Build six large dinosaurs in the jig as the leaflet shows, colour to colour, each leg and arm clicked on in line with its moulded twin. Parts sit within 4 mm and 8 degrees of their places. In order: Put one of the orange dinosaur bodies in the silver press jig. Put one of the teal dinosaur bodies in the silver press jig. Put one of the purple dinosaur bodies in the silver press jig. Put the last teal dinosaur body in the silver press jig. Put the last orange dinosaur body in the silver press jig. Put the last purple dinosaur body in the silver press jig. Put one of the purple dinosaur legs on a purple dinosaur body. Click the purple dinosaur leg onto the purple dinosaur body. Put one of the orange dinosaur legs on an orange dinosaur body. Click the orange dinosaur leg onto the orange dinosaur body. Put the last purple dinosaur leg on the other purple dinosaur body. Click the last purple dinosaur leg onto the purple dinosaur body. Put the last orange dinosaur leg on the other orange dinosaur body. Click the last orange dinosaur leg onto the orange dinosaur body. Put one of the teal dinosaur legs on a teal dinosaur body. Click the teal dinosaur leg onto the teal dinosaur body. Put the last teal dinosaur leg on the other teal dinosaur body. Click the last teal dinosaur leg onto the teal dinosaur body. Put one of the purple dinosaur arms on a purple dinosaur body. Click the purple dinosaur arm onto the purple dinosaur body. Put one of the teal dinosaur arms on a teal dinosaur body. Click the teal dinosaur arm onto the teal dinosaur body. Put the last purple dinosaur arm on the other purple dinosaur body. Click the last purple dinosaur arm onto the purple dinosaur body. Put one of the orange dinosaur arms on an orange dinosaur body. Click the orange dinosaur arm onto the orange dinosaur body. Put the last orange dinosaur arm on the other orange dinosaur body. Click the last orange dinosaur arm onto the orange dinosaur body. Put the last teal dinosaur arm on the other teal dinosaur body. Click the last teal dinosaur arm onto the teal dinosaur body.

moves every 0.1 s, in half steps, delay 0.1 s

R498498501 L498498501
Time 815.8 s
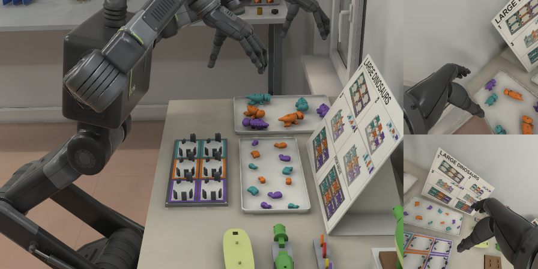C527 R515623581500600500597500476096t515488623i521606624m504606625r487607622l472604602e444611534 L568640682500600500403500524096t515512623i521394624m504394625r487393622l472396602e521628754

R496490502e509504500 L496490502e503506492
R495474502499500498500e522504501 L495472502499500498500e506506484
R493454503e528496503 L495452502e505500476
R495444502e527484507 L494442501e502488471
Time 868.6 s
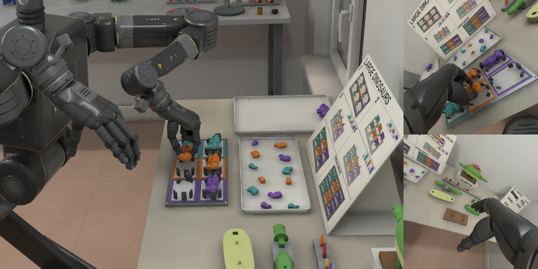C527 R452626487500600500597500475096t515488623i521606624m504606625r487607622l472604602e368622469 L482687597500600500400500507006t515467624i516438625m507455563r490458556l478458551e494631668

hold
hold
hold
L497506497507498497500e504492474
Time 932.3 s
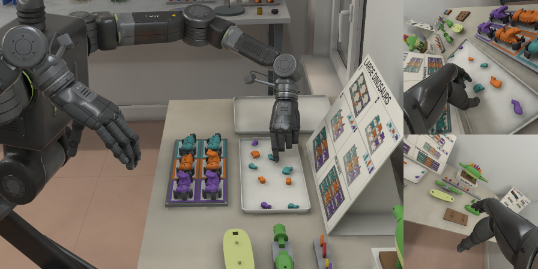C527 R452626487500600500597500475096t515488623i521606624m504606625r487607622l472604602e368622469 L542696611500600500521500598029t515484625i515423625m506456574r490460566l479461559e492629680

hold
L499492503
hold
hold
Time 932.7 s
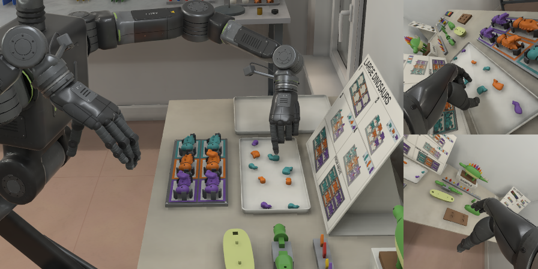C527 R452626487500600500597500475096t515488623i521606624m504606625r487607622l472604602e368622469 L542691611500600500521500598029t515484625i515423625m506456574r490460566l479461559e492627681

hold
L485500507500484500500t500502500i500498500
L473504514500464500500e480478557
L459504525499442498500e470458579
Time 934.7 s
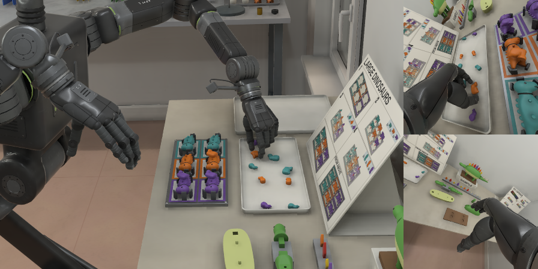C527 R452626487500600500597500475096t515488623i521606624m504606625r487607622l472604602e368622469 L529699618500600500459500591019t515477625i515430626m507456574r490460566l479461559e483617699

Lt500495500i500505500
Lt500495500i500506500
Lt500495500i500506500
Lt500499499i500502499
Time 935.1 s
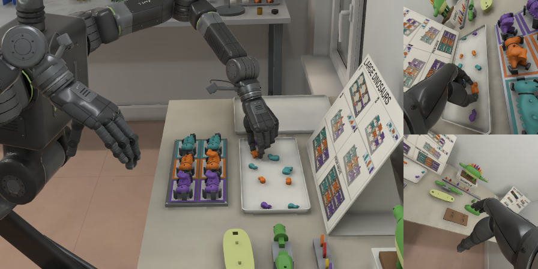C527 R452626487500600500597500475096t515488623i521606624m504606625r487607622l472604602e368622469 L529699618500600500459500591013t515473625i515434626m507456574r490460566l479461559e483617699

Lt500497499i500504499m500500499r500500499l500500499
Lm500500497r500500498l500500498
Lt500495499i500505499
L499498503i501504499r500500498l500499498
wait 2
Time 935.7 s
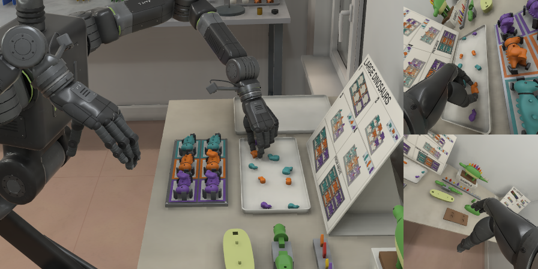C527 R452626487500600500597500475096t515488623i521606624m504606625r487607622l472604602e368622469 L529699618500600500459500591012t515472624i515435626m507456572r490460563l478460557e483617699

L500494500
L500486500
L498478501
L498472501
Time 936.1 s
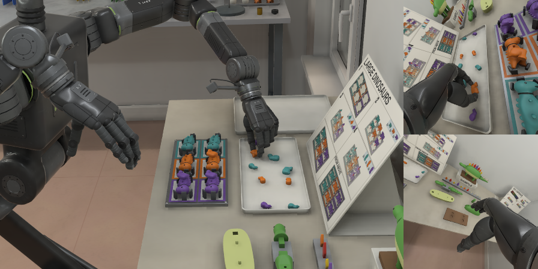C527 R452626487500600500597500475096t515488623i521606624m504606625r487607622l472604602e368622469 L529698618500600500459500591012t515472624i515435626m507456572r490460563l478460557e483616700

L498472501
L500480500
hold
hold
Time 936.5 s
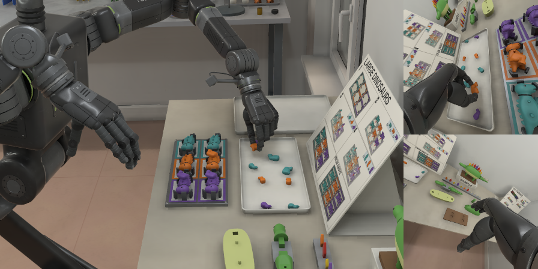C527 R452626487500600500597500475096t515488623i521606624m504606625r487607622l472604602e368622469 L529694618500600500459500591012t515472624i515435626m507456572r490460563l478460557e482614700

hold
L499498503
L496496502500502500500
L486484498500512500500
L473472493500528500500
L453460488500554500500e494510511
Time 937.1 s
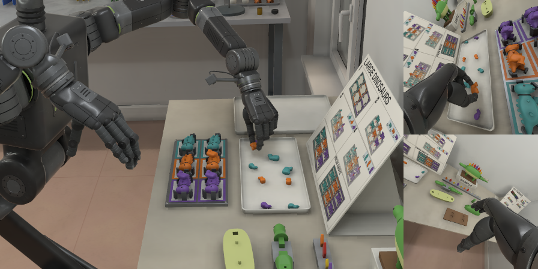C527 R452626487500600500597500475096t515488623i521606624m504606625r487607622l472604602e368622469 L528692617500600500462500593012t515472624i515435626m507456572r490460563l478460557e482615701

L436458485500576500500t502496499i500504499m500500499e501516502
L431470483501592502500e511522486
L430488481501602502500e524526465
L432498480501606502500e532524448
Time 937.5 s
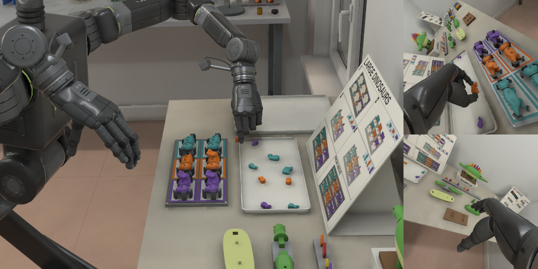C527 R451626487500600500597500475096t515488623i521606624m504606625r487607622l472604602e368622469 L515685614501600501517499598012t516472624i515435626m507456571r490460563l478460557e483619699

L432498480501606502500e535516436
L433498482501604502500e531508433
L430498481503606501500t499496499e532506424
L430498481503604501500e529502419
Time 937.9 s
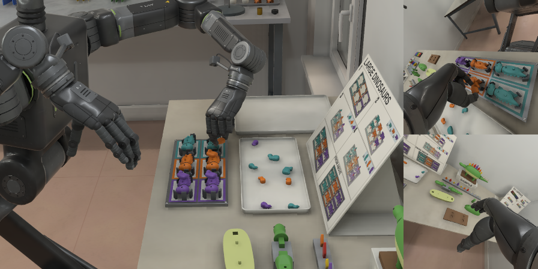C527 R452626487500600500597500475096t515488623i521606624m504606625r487607622l472604602e368622469 L501685610501600501579499561012t516472624i515435626m507456571r490460563l478460557e489621686

L431502483503604501500e526502416
L431498483502604499500e520494414
L433500484502600499500e515494416
L446502487502582499500e510498430
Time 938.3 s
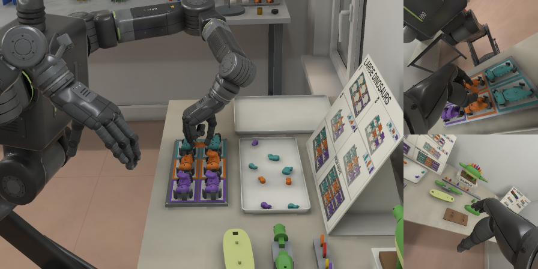C527 R452626487500600500597500475096t515488623i521606624m504606625r487607622l472604602e368622469 L489685606502600501600498502012t515472624i515435625m507456571r490460563l478460557e493621674

L462504493502558499500e506500449
L479506498500530500500e503502472
L494506501
hold
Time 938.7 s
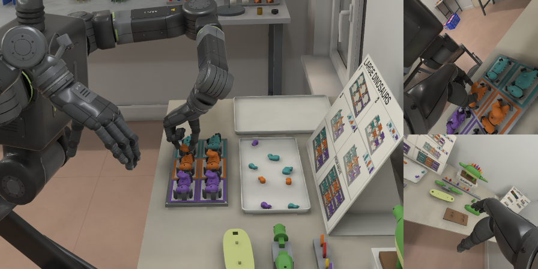C527 R452626487500600500597500475096t515488623i521606624m504606625r487607622l472604602e368622469 L481686604503600500591498458012t515472624i515435625m507456571r490460563l478460557e494621664

hold
L498498501500500500500
hold
hold
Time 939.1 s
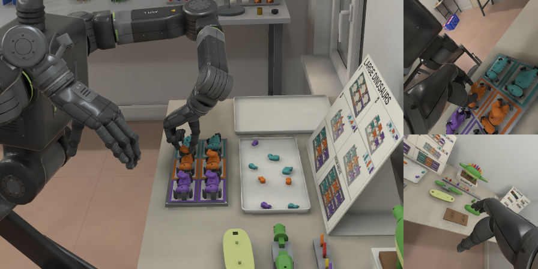C527 R452626487500600500597500475096t515488623i521606624m504606625r487607622l472604602e368622469 L481687604502600500591498458012t515472624i515435625m507456571r490460563l478460557e495621664

L499502503
L499508503
L498512501
L498512501
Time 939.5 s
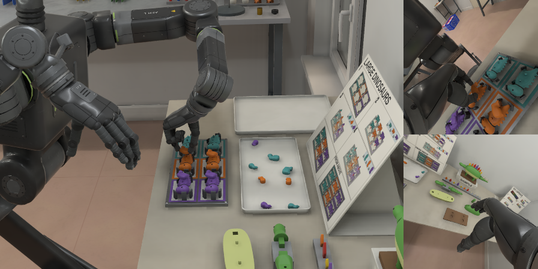C527 R452626487500600500597500475096t515488623i521606624m504606625r487607622l472604602e368622469 L481688604502600500591498458012t515472624i515435625m507456571r490460563l478460557e495622663

L499510503
L499508503
L499506503
hold
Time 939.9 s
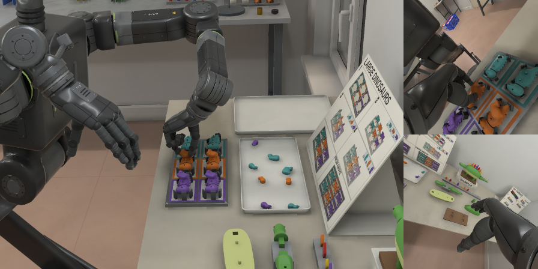C527 R452626487500600500597500475096t515488623i521606624m504606625r487607622l472604602e368622469 L481690604502600500591498458012t515472624i515435625m507456571r490460563l478460557e495623663

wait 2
Lt500498500i500502500
L499498503t500499500i500499500
Lt500501500
Lt500502500i500498500
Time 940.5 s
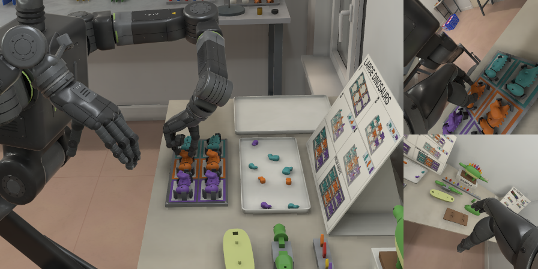C527 R452626487500600500597500475096t515488623i521606624m504606625r487607622l472604602e368622469 L481690604502600500591498458013t515473624i515434626m507456571r490460563l478460557e495623663

Lt500503500i500498500
Lt500503500i500497500
Li500496500m500500501r500500501l500500501
Lt500502500m500500502r500500502
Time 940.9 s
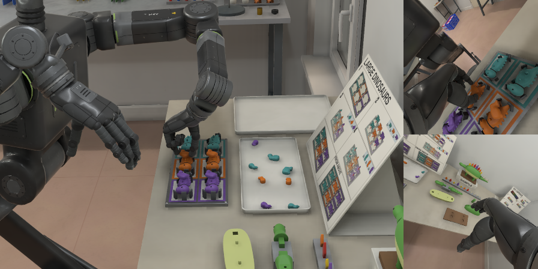C527 R452626487500600500597500475096t515488623i521606624m504606625r487607622l472604602e368622469 L481690604502600500591498458017t515476624i515432626m507456571r490460563l478460557e495623663

Ll500501502
Lm500500502r500500502l500500501
L500496500l501500501
L500492500l501500501
L495486504
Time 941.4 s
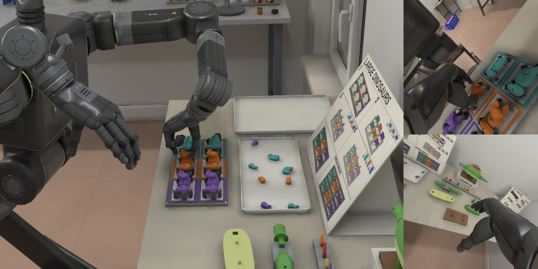C527 R452626487500600500597500475096t515488623i521606624m504606625r487607622l472604602e368622469 L481690604502600500591498458020t515477624i515429626m507456573r490460566l479460559e495623663

L487482510m499500501
L480484514
L475490513
L481500511
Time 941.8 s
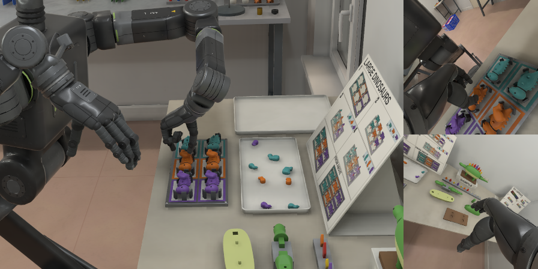C527 R452626487500600500597500475096t515488623i521606624m504606625r487607622l472604602e368622469 L478687605503600500591498458020t515477624i515429626m506456574r490460566l479461559e494622666

L490508507
L497516503e500502496
L499522503
L499524503
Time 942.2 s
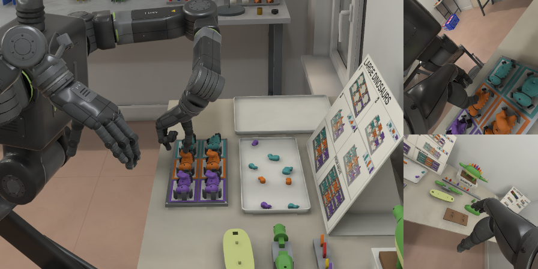C527 R451626487500600500597500475096t515488623i521606624m504606625r487607622l472604602e368622469 L476688606503600500591497458020t515478624i515429626m506456574r490460566l479461559e494621666

hold
L500514504
L502498504t500499501
L502488504t500499501
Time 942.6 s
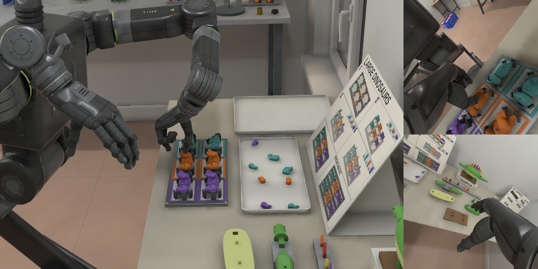C527 R451626487500600500597500475096t515488623i521606624m504606625r487607622l472604602e368622469 L476688606504600499591496458021t515478624i515429626m506456574r490460566l479461559e494621666

hold
hold
hold
hold
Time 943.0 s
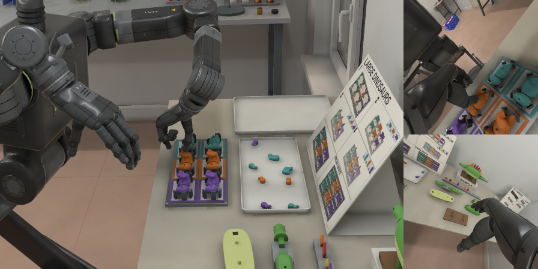C527 R452626487500600500597500475096t515488623i521606624m504606625r487607622l472604602e368622469 L476687606503600500591498458020t515477625i515429626m506456574r490460566l479461559e494621666

L510488502500484500500t500502500i500499500
L523480503500462500500t500507500i500493500
L542482505500428500500t500508500i500492500e492492554
L556492508500400500500e486496572
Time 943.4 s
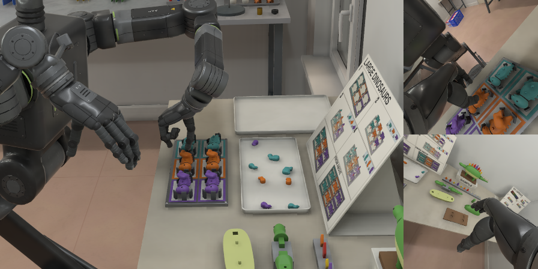C527 R452626487500600500597500475096t515488623i521606624m504606625r487607622l472604602e368622469 L478685606503600501595498469023t515479625i515427626m506456574r490460566l479461559e494621669

L565498508498386501500e481500583
L567498507498382501500e474500584
L567498507498382501500e471496581
L567498507497382499500e468492576
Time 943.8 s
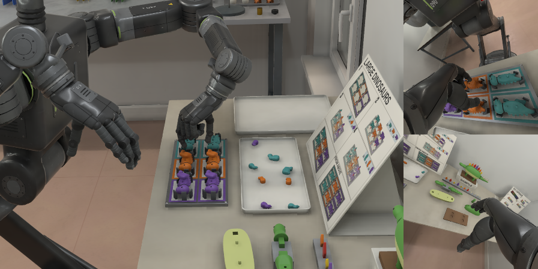C527 R452626487500600500597500475096t515488623i521606624m504606625r487607622l472604602e368622469 L492684608500600503586498552032t515485625i515421626m506456574r490460566l479461559e489620688

L565500508497384499500e466484570
L566498505497384497500e468476556
L560498506498392496500e473462538
L555498506499400498500e480450520
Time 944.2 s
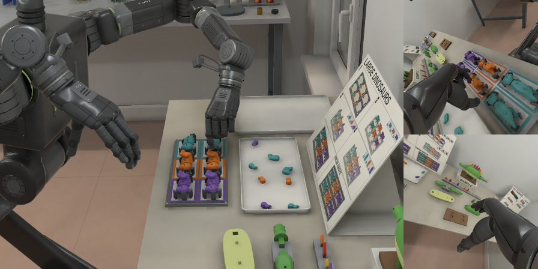C527 R452626487500600500597500475096t515488623i521606624m504606625r487607622l472604602e368622469 L504684609499600502530499595032t515485625i515421626m506456574r490460566l479461559e484617698

Re494496501 L550496504497412499500e488434499
L541498503497424499500e494442487
L535500504499432498500e499466487
L537498503501432497500e504500494
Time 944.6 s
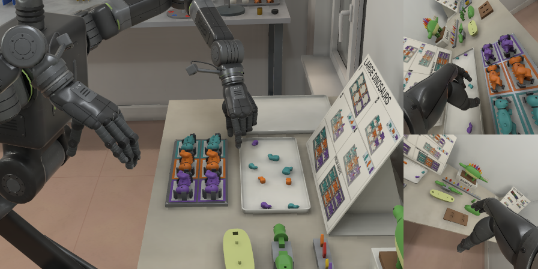C527 R451626487500600500597500475096t515488623i521606624m504606625r487607622l472604602e368622469 L515684609498600500462499592032t515485625i515421626m506456574r490460566l479461559e481605698

Re504502498 L541500503501426497500e510534498
L548500505499414498500e516556493
L557504505499406498500e525554473
L571520505499400498500e534540445
